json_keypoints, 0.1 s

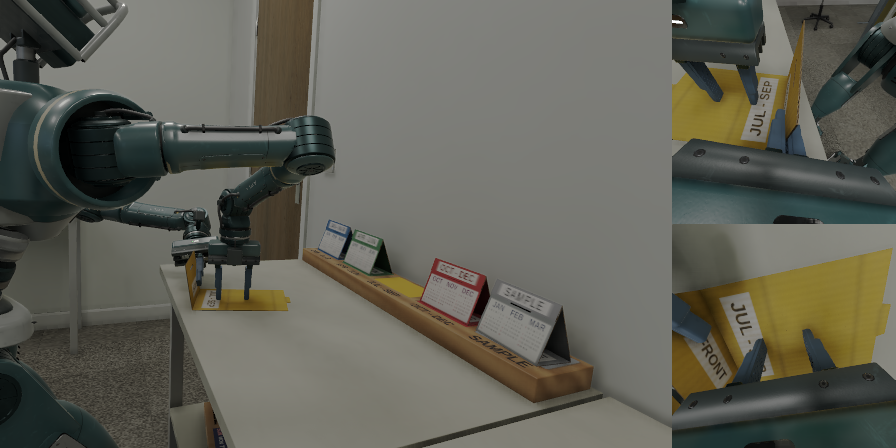R 374 -157 15, 0 1 -100, 76 -65 0, 50. L 343 -66 33, -51 -68 -53, -72 67 -17, 1. Base. Camera -307 -921 340, 80 58 -15, 59 -80 7
{"right": {"points": [373.7, -157.7, 135.2, 347.6, -134.0, 15.3, 400.9, -179.8, 15.2]}, "left": {"points": [404.4, 16.0, 95.8, 335.5, -58.6, 31.1, 350.4, -72.5, 34.5]}, "base": [0.0, 0.0, 0.000]}

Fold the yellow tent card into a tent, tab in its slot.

{"right": {"points": [379.1, -160.1, 143.2, 352.6, -136.8, 23.3, 406.7, -181.6, 23.2]}, "left": {"points": [404.5, 14.7, 95.8, 337.1, -61.4, 31.4, 352.0, -74.4, 34.2]}, "base": [0.1, 0.2, 0.000]}
